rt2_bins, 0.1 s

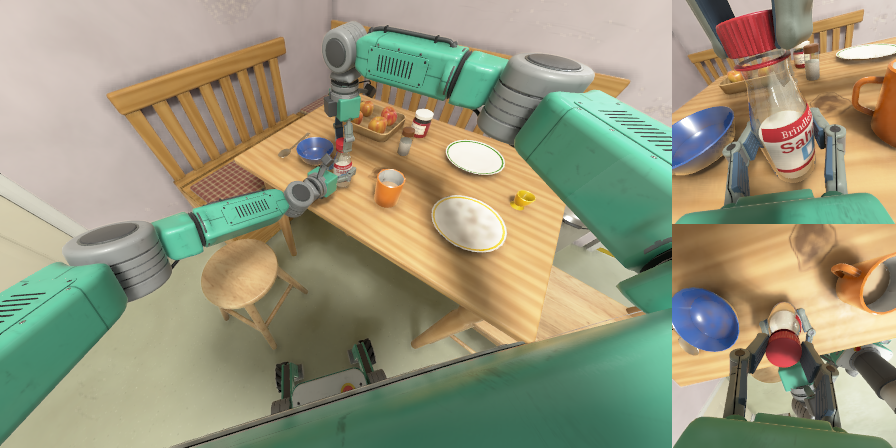R 651 -173 148, 0 0 -100, -99 -17 0, 39. L 655 -178 59, 63 -75 -18, -77 -64 1, 56. Base. Head -14 53. Camera 117 -20 516, 58 -14 -80, -24 -97 0

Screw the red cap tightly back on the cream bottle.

0 128 128 128 128 128 89 190 128 128 128 128 128 128 149 128 128 128 128 128
